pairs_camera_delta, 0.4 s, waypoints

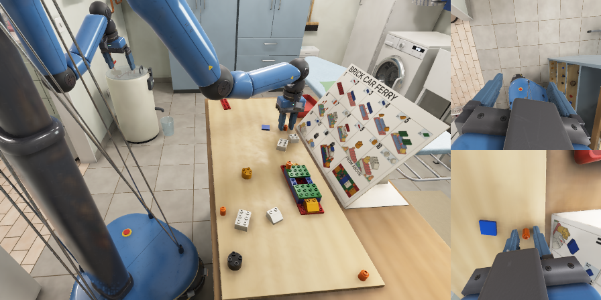R 239 -94 950, -2 79 61, 98 -9 15, 31. L -468 -382 1088, 4 65 76, 98 11 -14, 94. Base. Camera 531, 2 -79 -61

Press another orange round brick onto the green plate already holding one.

R: position x=+0 y=+0 z=+0 grip=-31 | L: position x=+0 y=+0 z=+0 | base forward=+0 left=+0 turn_left=+0.0
